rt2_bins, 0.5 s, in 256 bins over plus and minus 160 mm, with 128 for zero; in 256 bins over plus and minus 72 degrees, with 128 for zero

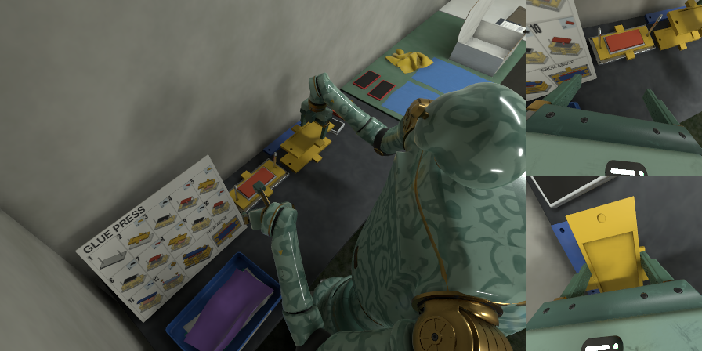R 320 -530 99, 0 0 -100, -86 52 -1, 85. L 414 -88 182, 28 -55 -78, -89 -46 1, 110. Base. Camera 315 383 992, 13 -59 -80, -98 -21 0

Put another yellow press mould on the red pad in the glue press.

0 153 147 154 128 128 128 101 128 128 128 128 128 128 0 128 128 128
